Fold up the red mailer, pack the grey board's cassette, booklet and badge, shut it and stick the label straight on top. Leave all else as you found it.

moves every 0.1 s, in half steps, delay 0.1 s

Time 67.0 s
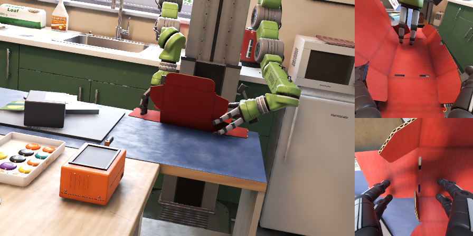C516 R500604608498599483599499483099t518443646i518557647m482557647r482443647e495541695 L548602606414548516518500598126t518601627i518401631m482398629r482602628e595544667

Li500497497
Li500498498
Li500499500
Ri500505500 Lt500496503i500502502m500504503r500496503
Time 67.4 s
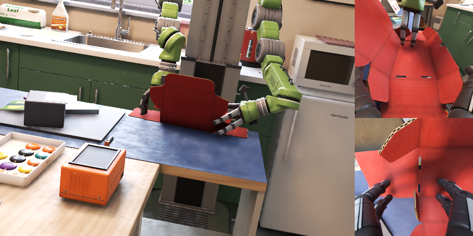C516 R500603608498599483599499483099t518443647i518557647m482557647r482443647e495541695 L548602606413547515517500598126t518601627i518397628m482398629r482602629e595544667

Lt500488511i500512510m500513510r500487510
Lt500479516i500523515m500522515r500478515
Lt500477516i500526516m500524515r500475515
Lt500481511m500518510
L498502499500500500500t500489506
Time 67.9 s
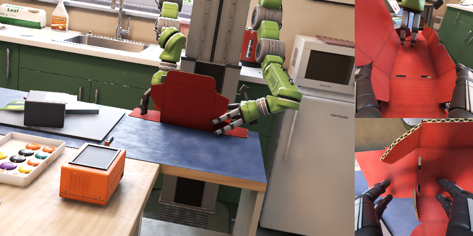C516 R500603608498599483599500483099t518442647i518557647m482557647r482443647e495541695 L548602605413547515517500599126t518581643i518416642m482419643r482581643e595544667

Lt500493503i500510504r500496502
Lt500495502i500509503
Li500508503
Lt500496501
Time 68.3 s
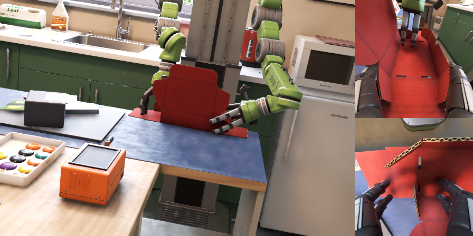C516 R500603608498599483599500483099t518442647i518557646m482557647r482443647e495541695 L548601605413547515517500599126t518574646i518425646m482425646r482574646e595544667

Lt500497501i500505502
hold
Li500504502
Lt500499501
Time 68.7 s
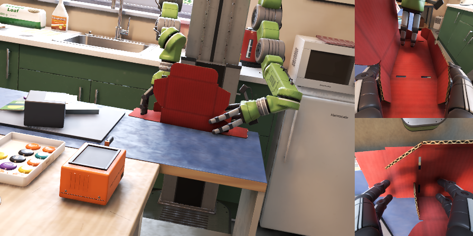C516 R500603608497599483599500483099t518442647i518557646m482557647r482443647e495541695 L548602606413547515517500599126t518573647i518427647m482425646r482574646e595544667

Ri500506501 L496502499500500502500i500501500m500505500r500495500
L490504500502500510500t500494502i500508502m500509503r500491503
L485504499503500514500t500487503i500517504m500517505r500483505
Ri500506500 L487504499501500512500t500483504i500525506m500522506r500478506
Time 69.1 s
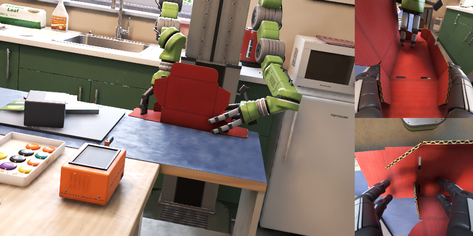C516 R500603608498599483599499483099t518443647i518557647m482557647r482443647e495541695 L547602606411543516517500599126t518571647i518429647m482431648r482568648e595544665

Rt500502500 L489504498500500510500i500521504m500520504r500480504
L492504500t500492502m500520504r500479504
Li500515503r500478504
Lm500518503
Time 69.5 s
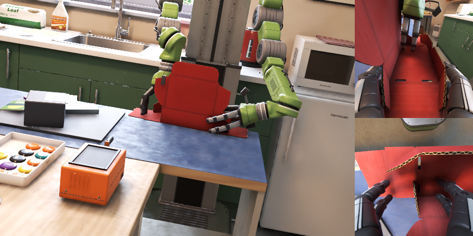C516 R500604608498599483599499483099t518442646i518557646m482557647r482443647e495541695 L546602606409538516517500599112t518564649i518436649m482435649r482566649e596545664

Rt500503500 Lt500493502i500513503m500516504r500482504
Ri500507501 Lt500495501i500511503m500513503r500485503
Lt500496501i500510502m500511503r500487503
R499522504t500501500i500510500m500503500r500498500 Lt500497500i500508502m500510502r500489503
R499510504t500500501i500510500 Lt500498501i500507502r500488503
R503484503m500502500 Lm500509502
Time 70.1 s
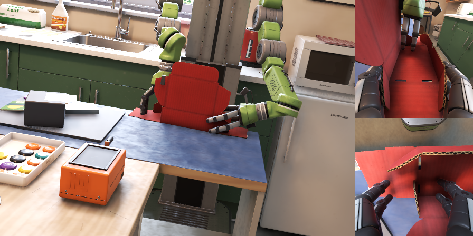C516 R500603608498599483599499483098t518443646i518557647m482558647r482442647e495541695 L546602606409538515517500599114t518565649i518435649m482435649r482567649e596545665

R511446502t500498500i500509499e504478499 Lt500499500i500504501m500505501r500491502
R527416502499500502500i500499500e505468497 L499502504t500499500m500506502r500490503e500504502
R551418506500498498500i500494500 L507502504500498500500r500487503
R567428513499498494500t500499500 L514502505m500507502
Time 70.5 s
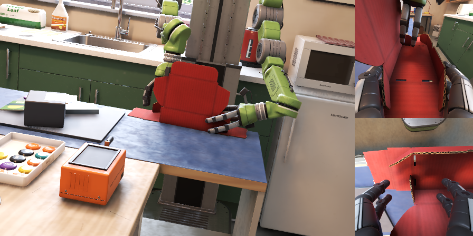C516 R504592608496598483599501483108t518441647i518566646m482559647r482441647e496536695 L546602605409537516517500599114t519565649i518435649m482435649r482567649e596545665

R573428511498496492500i500495500 L517502504
R575430511500496492500 L517502502500498500500m500508502
R575430511500496492500 L517502502i500505502
R561440489500496492500 L517502502500498498500
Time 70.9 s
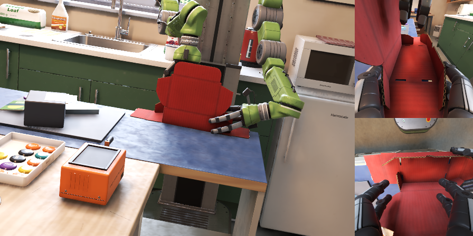C516 R520576610501598482599496485103t518440647i518560646m482559647r482441647e498532693 L549602606408537514515500599114t519565649i518435649m482434649r482566649e597545666

R535460442 L517502502
R515486408501498498500 L515502503
R498512400 Li500506501
R481522439 L502502501500500500500r500489503
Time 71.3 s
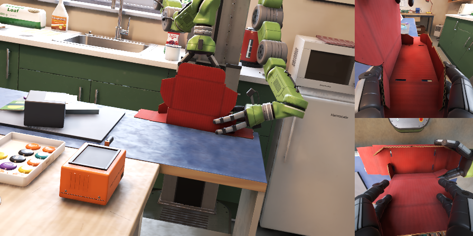C516 R527570597504598483599494487103t518440647i518560646m482559647r482440646e503528676 L552602606408538513514500599117t519565649i518433649m482434649r482566649e597545666

R465514517 Lm500507502r500490503
R448508576 Li500511503m500505501
R437508589e468514590 Lm500503501r500486503
R444510567e476506570 L499502504i500507502m500506501r500486503e501496494
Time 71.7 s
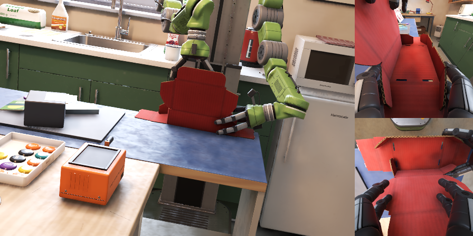C516 R519573601504598482599493487103t518440647i518560646m482559647r482441647e498531688 L552602605408537513514500599115t519566649i518435649m482434649r482567649e598545666

R469508532 Li500505502m500508502e500504498
hold
Lr500489502
hold
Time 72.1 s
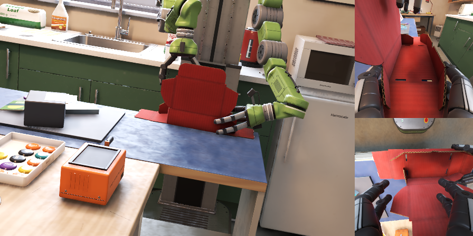C516 R513574608505598482599493487103t518440647i518560646m482559647r482441647e497531692 L552602606408537513514500599115t519566649i518435649m482434649r482566649e598545666

Li500505501m500506502r500488503
Lt500499501i500502501
Lt500497502m500504501r500493502
hold
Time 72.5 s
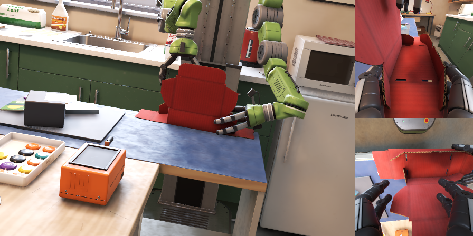C516 R513574608504598482599493487103t518440647i518560646m482559647r482441647e497531692 L552602606408537513514500599116t519566649i518434649m482434650r482567649e598545666

Lt500496502i500502501
Lt500498501
Lt500499500
Lt500502500i500502501
hold
Lt500504499
Lt500507497i500502501
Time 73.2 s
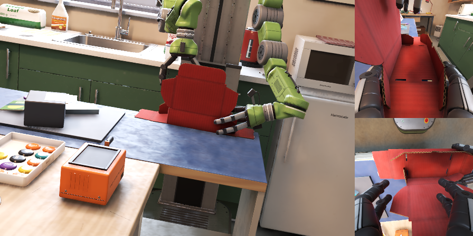C516 R513574607504598482599493487103t518440647i518560646m482559647r482441647e497531692 L552602605408537513514500599120t519569649i518433649m482434649r482567649e598545666

Lt500508497
Lt500507497m500503501
Lt500503499i500502501r500495502
Lt500498501
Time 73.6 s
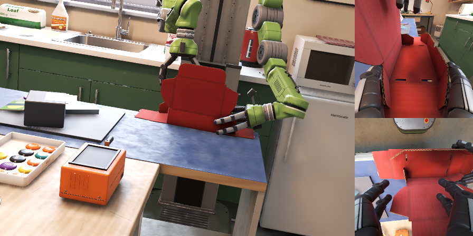C516 R513574607504598482599493487103t518440647i518560646m482559647r482441647e497531692 L552602606408537513514501599126t519577646i518432649m482434649r482568649e598545666

hold
hold
Lt500495502i500499500m500502501
Lt500493502i500500501
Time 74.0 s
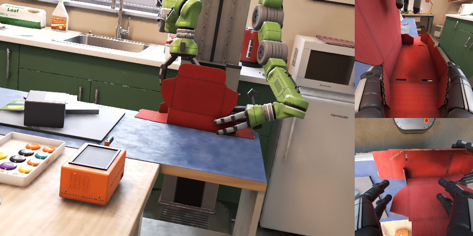C516 R513574607504598482599493487103t518440647i518560646m482559647r482441647e497531692 L552602605408537513514501599126t519575647i518431649m482434649r482567649e598545666

Lt500492503i500502501
Lt500493502i500502501r500496501
Li500499500
Lt500499500i500499500
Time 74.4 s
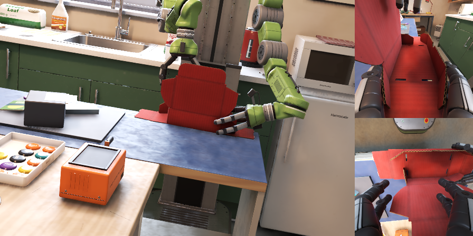C516 R513574607504598482599493487103t518440647i518560646m482559647r482441647e497531692 L552602606408537513514501599124t519568649i518429649m482433650r482567649e598545666

Lt500501500i500498500
Li500498499
hold
hold
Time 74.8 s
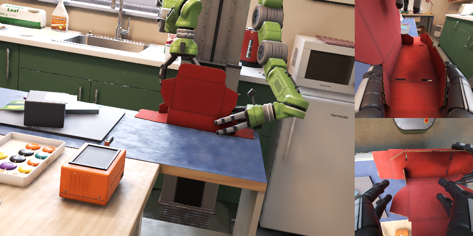C516 R513574607504598482599493487103t518440647i518560646m482559647r482441647e497531692 L552602606408537513514501599126t519571649i518425648m482433650r482567649e598545666

Lt500502499i500501500
Lt500504498i500503501m500502500
Li500504501
Li500503501
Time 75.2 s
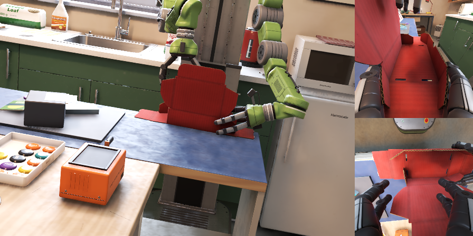C516 R513574607504598482599493487103t518440647i518560646m482559647r482441647e497531692 L552602606408537513514501599126t519574647i518426648m482433649r482568649e597545666

Lt500497501m500502501
Li500502501
R497502503t500502500i500497500m500498500r500502500 Lt500497502e499512504
R471514507501500496500t500507500i500492500m500493500r500508500
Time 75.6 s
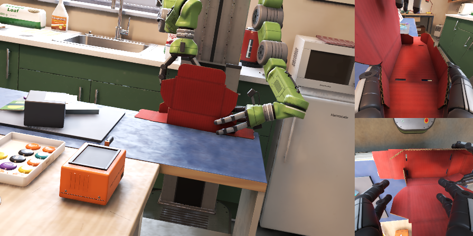C516 R513574608504598482599493487103t518441647i518559646m482559647r482441647e497532692 L552602605408537513514501599126t519573647i518427648m482433649r482568649e597546666

R443528512502500493500t500511500i500488500m500489500r500512500
R429534513502500491500t500510500i500488500m500488500r500512500
R426538516504498491500t500507500i500495500m500495500r500505500 Lt500499500
R426536516504498491500t500505500i500495500m500495500r500505500
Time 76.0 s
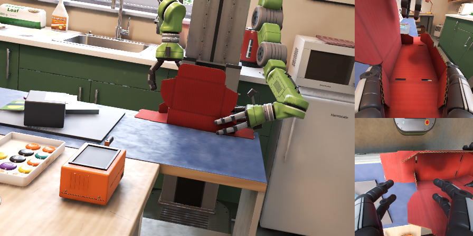C516 R499581610511598484598487488079t518452647i518547646m482548647r482453647e494535696 L552602605408537513514501599126t519573648i518427648m482433649r482567649e597547667

R430538515502500491500t500496500i500498500m500498500r500502500 Lm500502500
R457548508502500493500t500498500i500491500m500491500r500509500
R485560506503500497500t500499500i500499500m500498500r500501500
R501564504504500499500t500502500i500498500m500498500r500502500 Lm500502501
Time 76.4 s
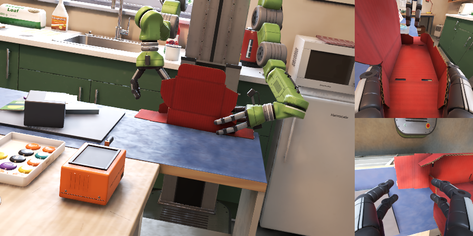C516 R490592612517598487598482488075t518451647i518542646m482542647r482458647e492538696 L552602605408537513514501599126t519573648i518427648m482433649r482567649e597547667

R505562503503500497500t500507500i500495500m500495500r500505500
R515536501501500494500t500504500i500502500m500501500r500498500
R526510496500500490500t500503500i500497500m500496500r500503500
R534496494497500488500i500504500m500504500r500496500
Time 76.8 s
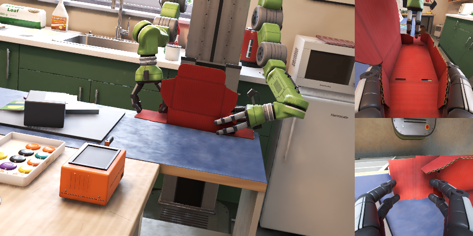C516 R493601612521597489597477487070t518456647i518542647m482541647r482459647e492540695 L552602605408537513514501599126t519573648i518427648m482433649r482567649e597547667

R534492494494500491500
R522494497
Rm500504500
R500498502500500498500
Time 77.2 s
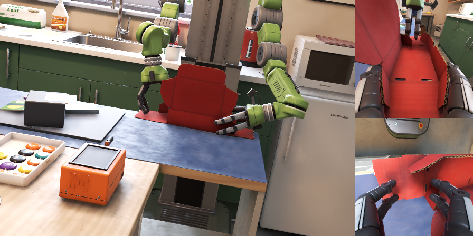C516 R498600611525596486596473488072t518456647i518544647m482543647r482456647e493541696 L552602605408537513514501599126t519573648i518427648m482433649r482567649e597547667

hold
R500500502
R512500499496498499500
R525498494491498498500m500502499
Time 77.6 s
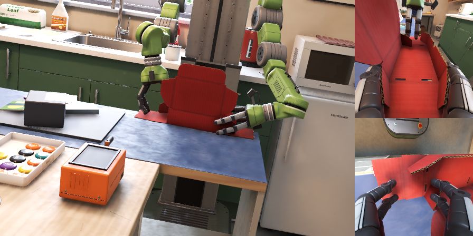C516 R499600610526595485595472489072t518456647i518544647m482544647r482456647e493541696 L552602605408537513514501599126t519573648i518427648m482433649r482567649e597547667

R532500486493500504500
R528500479496502509500
R518500479498502509500
R505500486499502506500m500501500
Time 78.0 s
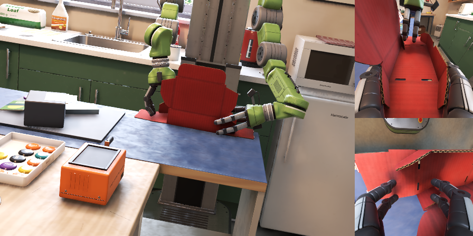C516 R504600606522596482597476489072t518456647i518544647m482545646r482456647e494542695 L552602605408537513514501599126t519573648i518427648m482432649r482567649e597547667

R481494517504500507500
R460482547508500506500m500500501
R455464560510502508500m500499501e498478535 Le500502498
R457450562510502508500
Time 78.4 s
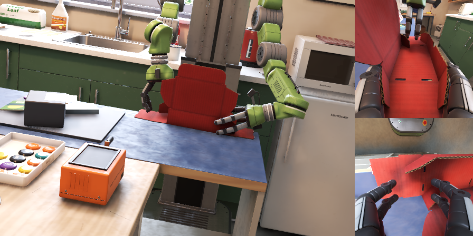C516 R498596614516598486598482488072t518456647i518544647m482546647r482456647e494539699 L552602605408537513514501599126t519573648i518427648m482432649r482567649e597547667

R451458563504502509500m500498500
R445478563498500511500
R461490542
hold
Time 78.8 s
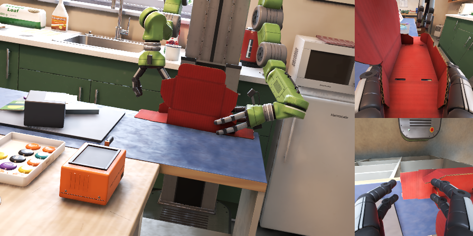C516 R488590625511598486598487487072t518456647i518544647m482544647r482456647e495536709 L552602606408537513514501599126t519573648i518427648m482432649r482567649e597547667

hold
hold
hold
hold
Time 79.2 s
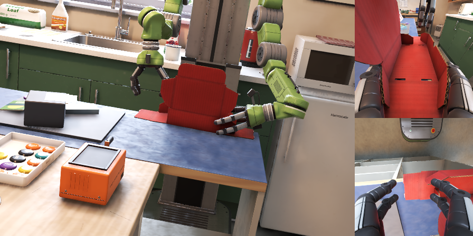C516 R488590625510599487598488487072t518456647i518544647m482544647r482456647e495536709 L552602605408537513514501599126t519573648i518427648m482432649r482567649e597547667

R494510501498500500500
R489524498496500501500
R493544496494500499500
R502556491495500495500
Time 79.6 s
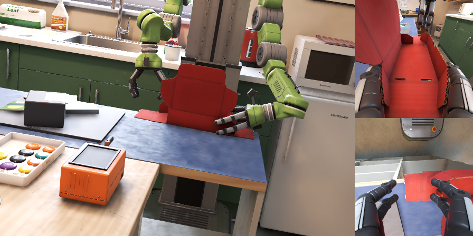C516 R486595625510598484598488488072t518456647i518544647m482544647r482456647e495538710 L552602605408537513514501599126t519573648i518427648m482432649r482567649e597547667

R520534473496500491500
R536506454497498486500
R540494462499498486500
R534492479501498487500
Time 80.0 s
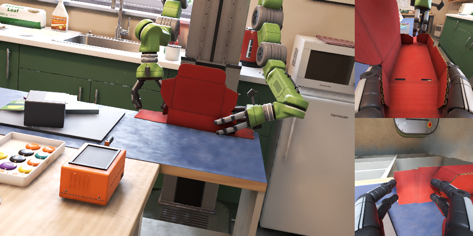C516 R493600617519597483597479489071t518456647i518543647m482544647r482456647e494541704 L552602605408537513514501599126t519573648i518427648m482432649r482567649e597547667

R529492493502498489500
R526494498502500491500i500502500 Lm500501500
R518498500501500494500 Lt500498501
R506498501i500503500 Lt500497502
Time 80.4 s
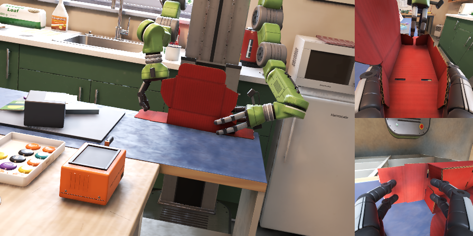C516 R498599616525595484596473489071t518456647i518543647m482544647r482456647e494541702 L552602605408537513514501599126t519573648i518427648m482432649r482567649e597547667

Lm500502501
Ri500503500
Ri500503500
Ri500503500
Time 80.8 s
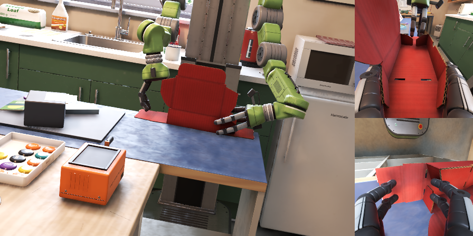C516 R498598616526595484596473489072t518456647i518544647m482544647r482456647e494541702 L552602606408537513515501599126t519573648i518427648m482431649r482566649e597547667

Ri500503500
hold
R502500501i500503500
R515500501501500498500
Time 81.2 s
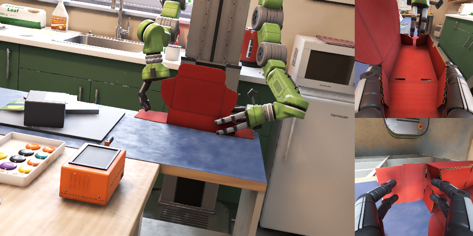C516 R498598616526595484596473489072t518456647i518544647m482544647r482456647e494541702 L552602606408537513515501599126t519573649i518427648m482431649r482566649e597547667

R528500504503500497500
R533500510507500502500
R533502519510500508500
R523504519508500508500
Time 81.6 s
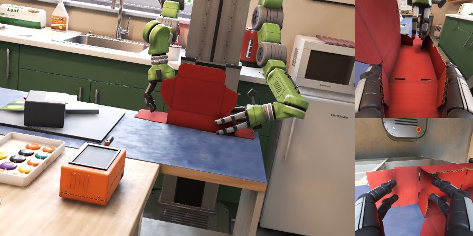C516 R505599618524596489596475488074t518456647i518545647m482544647r482456647e494541701 L552602606408537513515501599126t519572649i518427648m482431649r482566649e597547667

R510500514505500505500i500501500
R494476499507500502500
R477458491508500498500
R444470499507500494500e493476479 Le500502500
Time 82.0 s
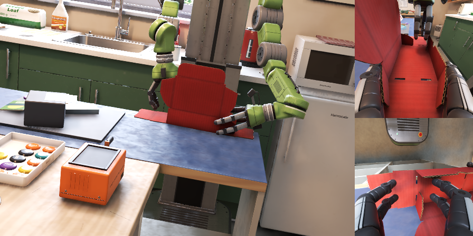C516 R504594618522597494596477486074t518456647i518546647m482544647r482456647e494539699 L552602606408537513515501599126t519572649i518427648m482431649r482566649e597547667

R418494518506500492500i500499500
R417518532502500491500i500498500 Lt500501499m500501501
R433532537500500492500 Li500502501m500501500
R463524527
